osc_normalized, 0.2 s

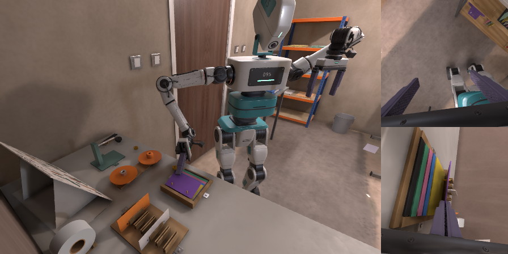R 412 -529 54, 90 -35 -25, 19 -20 96, 2. L 304 216 350, 0 0 -100, 0 -100 0, 128. Base. Camera 1025 -593 623, -87 17 -47, 19 98 0

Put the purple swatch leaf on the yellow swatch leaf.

[0.000, -0.002, -0.006, 0.000, 0.000, 0.000, 0.79, 0.000, 0.000, 0.000, 0.000, 0.000, 0.000, -1.00, 0.000, 0.000, 0.000]
